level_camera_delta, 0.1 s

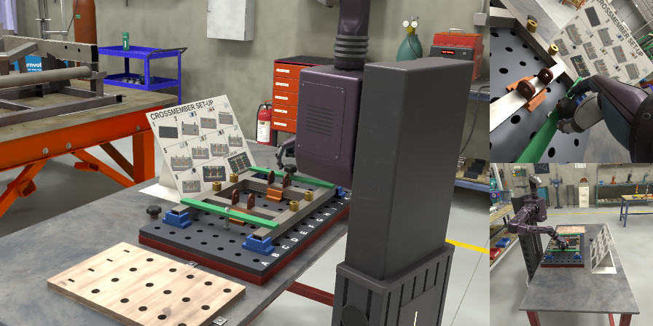R 155 491 1504, 0 100 1, -91 0 41, 47, tips 13 9 105, 20 69 106, 6 70 105, -8 34 56, -18 32 50. Base. Camera 588, 1 31 95, 100 -3 0

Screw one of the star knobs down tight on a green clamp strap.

R500500500500483500501t500500500m500501500r500500500l500500500 B500500500
